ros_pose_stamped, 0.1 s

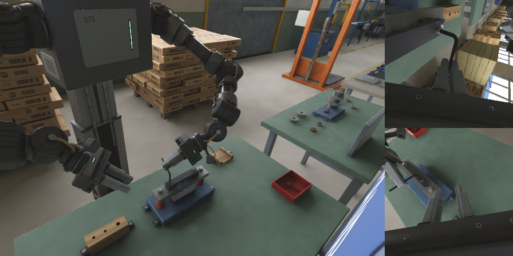R 458 -204 218, 58 55 -60, 69 -73 0, 24. L 431 -35 151, -33 -83 -46, -24 -39 89, 4. Base. Camera 829 -401 670, -52 65 -55, 75 66 6
right_pose: {position: {x: 0.4580, y: -0.2038, z: 0.2175}, orientation: {x: -0.832, y: -0.331, z: -0.414, w: 0.164}}
right_gripper: {position: 0.0238}
left_pose: {position: {x: 0.4312, y: -0.0346, z: 0.1509}, orientation: {x: 0.831, y: -0.194, z: -0.078, w: 0.515}}
left_gripper: {position: 0.0044}
base: {forward: 0.0000, left: 0.0000, turn_left: 0.000}

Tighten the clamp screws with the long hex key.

right_pose: {position: {x: 0.4596, y: -0.2033, z: 0.2169}, orientation: {x: -0.832, y: -0.331, z: -0.413, w: 0.164}}
left_pose: {position: {x: 0.4419, y: -0.0246, z: 0.1479}, orientation: {x: 0.817, y: -0.261, z: -0.122, w: 0.500}}
left_gripper: {position: 0.0003}
base: {forward: 0.0002, left: 0.0000, turn_left: 0.001}
